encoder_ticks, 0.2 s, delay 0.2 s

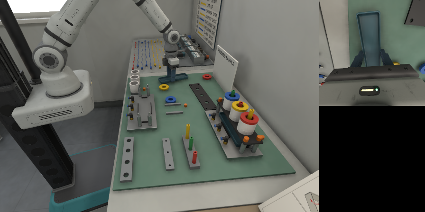R joints 0 40 102 0 38 0, 603 0 853, 0 0 -100, 0 -100 0, 51. Torso joints 488. Base. Camera 260 -814 1302, 25 76 -59, 94 -33 -3
2048,2498,3210,2048,2486,2046,51,488,0,0,2048

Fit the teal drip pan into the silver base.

2110,2392,3294,2050,2505,1794,48,488,0,0,2048
